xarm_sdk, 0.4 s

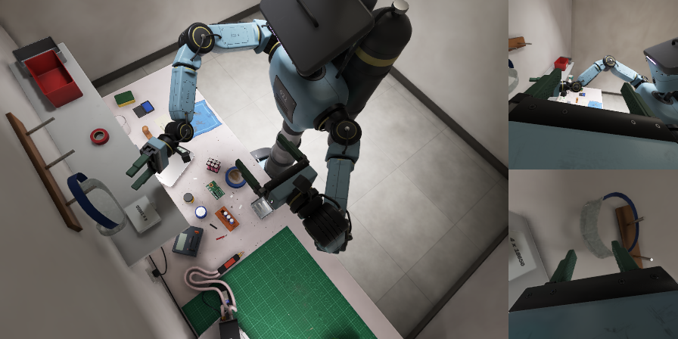R 670 99 1388, 84 52 15, -13 -8 99, 66. L 377 268 1603, 15 -99 -7, -99 -15 -6, 110. Camera 585 512 2213, -26 -32 -91, -88 47 8
right.set_servo_cartesian([670.3, 98.6, 1388.2, 81.3, -0.2, 121.6])
right.set_gripper_position(508)
left.set_servo_cartesian([376.8, 268.0, 1603.0, -140.0, -84.8, -121.4])
left.set_gripper_position(850)

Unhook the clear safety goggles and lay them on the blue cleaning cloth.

right.set_servo_cartesian([686.7, 113.8, 1390.1, 81.6, 0.2, 121.6])
left.set_servo_cartesian([376.9, 267.9, 1603.0, -140.1, -84.8, -121.3])
